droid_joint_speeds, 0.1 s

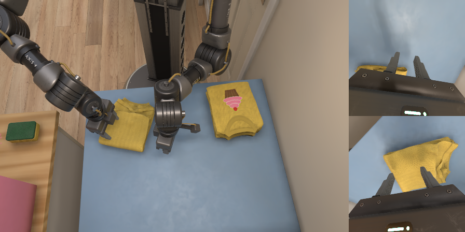R joints 68 3 -99 70 -66 -13 64, 501 -3 834, -1 14 -99, -100 -1 1, 70. L joints 18 7 -27 95 46 -105 71, 514 218 846, 14 0 -99, 99 1 14, 39. Torso joints 847. Camera 746 318 1687, -38 -12 -92, -27 96 -1

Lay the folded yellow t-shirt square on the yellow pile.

[-0.01, 0.05, 0.03, -0.04, 0.05, 0.10, -0.10, 0.37, 0.00, 0.00, 0.00, -0.01, 0.00, 0.00, 0.00, 0.65, 0.000]
